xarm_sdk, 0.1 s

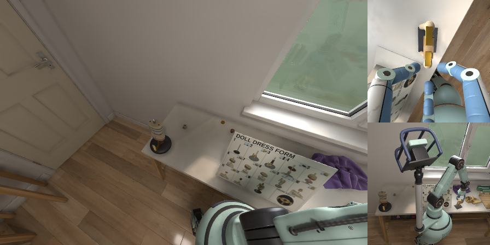R -18 -421 175, 0 -4 -100, -79 61 -2, 36, tips 0 -26 147, 22 13 147, -22 13 146. Base. Camera 45 202 790, 61 -6 -79, -10 -99 0
arm.set_servo_cartesian([-18.0, -420.9, 174.9, -178.6, -1.8, -127.8])
arm.set_gripper_position(214)
arm.move_thumb(0.0, -25.7, 146.9)
arm.move_index(22.5, 13.1, 146.6)
arm.move_middle(-22.5, 13.1, 146.4)
base.move(0.0, 0.0, 0.0)

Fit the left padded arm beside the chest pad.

arm.set_servo_cartesian([-17.3, -420.4, 171.3, -178.6, -1.9, -128.2])
arm.set_gripper_position(212)
arm.move_thumb(0.0, -25.6, 146.9)
arm.move_index(22.4, 13.2, 146.7)
arm.move_middle(-22.5, 13.2, 146.8)
base.move(-0.2, 0.0, 0.0)
